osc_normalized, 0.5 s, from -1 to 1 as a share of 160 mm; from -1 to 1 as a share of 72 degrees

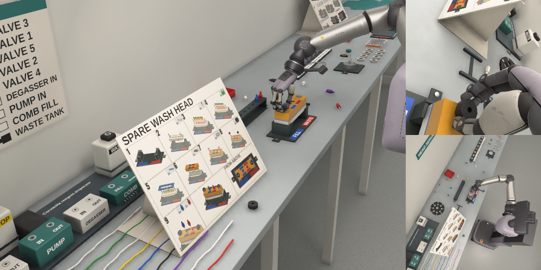R 473 -190 100, 0 0 -100, 41 91 0, 19, tips 12 23 104, 20 54 105, 5 56 106, -8 36 47. Base. Camera -52 1092 711, 49 -75 -45, -85 -53 -5

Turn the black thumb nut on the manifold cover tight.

[-0.001, -0.001, 0.000, 0.001, 0.001, -0.004, 0.17, 0.002, -0.049, 0.002, 0.002, 0.060, 0.002, 0.001, 0.051, 0.000, 0.000, -0.010, 0.029, 0.000, 0.000, 0.000]
